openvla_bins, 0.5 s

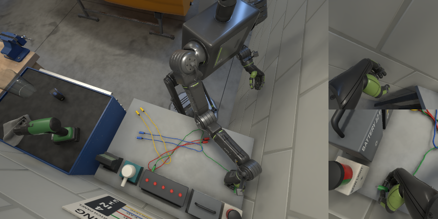R 368 415 795, 44 80 40, -67 0 74, 2, tips 17 34 106, 18 57 108, 6 45 62, -10 43 56, -22 42 51. L 568 -138 961, -10 99 8, -99 -9 -8, 27, tips 15 -26 124, 21 -68 126, 4 -68 126, -12 -68 122, -28 -71 109. Base. Camera 954, -7 -38 -92

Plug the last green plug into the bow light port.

114 157 123 137 138 140 0 128 128 128 128 128 128 128 128 128 128 128 128 128 128 128 128 128 128 128 128 128 71 128 128 128 128 128 128 128 128 128 128 128 128 128 128 128 128 128 128
